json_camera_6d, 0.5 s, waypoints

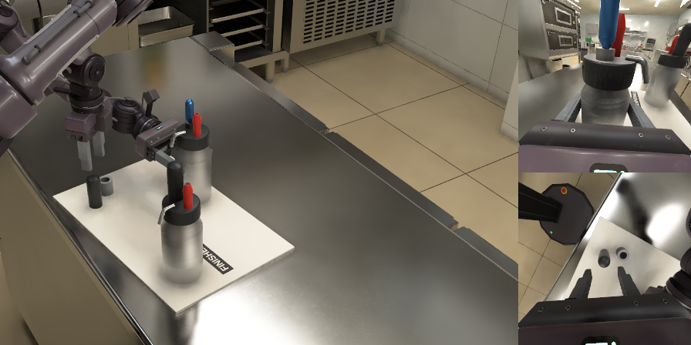R -345 -31 1601, -3 83 56, 29 -53 80, 46. L -141 -26 1655, 76 49 -42, -63 41 -66, 76. Base. Camera 1890, 4 -83 -56
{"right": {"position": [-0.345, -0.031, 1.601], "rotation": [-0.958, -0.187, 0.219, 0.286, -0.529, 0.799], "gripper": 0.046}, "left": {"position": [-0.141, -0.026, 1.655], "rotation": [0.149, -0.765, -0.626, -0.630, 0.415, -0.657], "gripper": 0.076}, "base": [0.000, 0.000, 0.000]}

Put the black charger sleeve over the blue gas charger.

{"right": {"position": [-0.353, 0.018, 1.635], "rotation": [-0.978, -0.145, 0.147, 0.203, -0.541, 0.816], "gripper": 0.046}, "left": {"position": [-0.141, -0.026, 1.655], "rotation": [0.149, -0.763, -0.628, -0.629, 0.417, -0.656], "gripper": 0.067}, "base": [0.000, 0.000, 0.000]}
